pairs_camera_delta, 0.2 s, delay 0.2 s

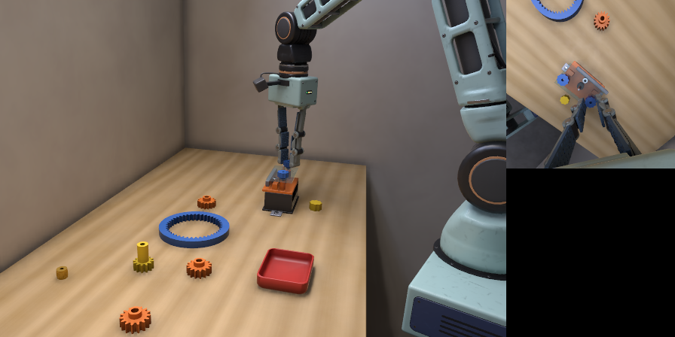R 82 -28 1045, -3 95 31, -67 -25 70, 24. Base. Camera 397, 3 -95 -31

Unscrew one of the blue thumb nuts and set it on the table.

position x=+0 y=+0 z=+0 rotation rx=+1.3 ry=-49.2 rz=-15.9 grip=-24
